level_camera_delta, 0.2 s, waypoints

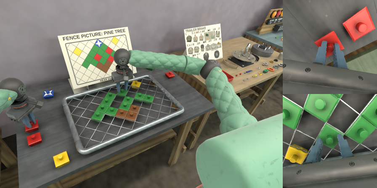R -67 640 779, 0 100 0, -86 0 -50, 36. L -474 664 520, 0 100 0, -29 0 -96, 16. Base. Camera 710, 5 65 76, 100 -7 0

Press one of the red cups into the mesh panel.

R514476511500506500500 L506462502500505500484 B500500500
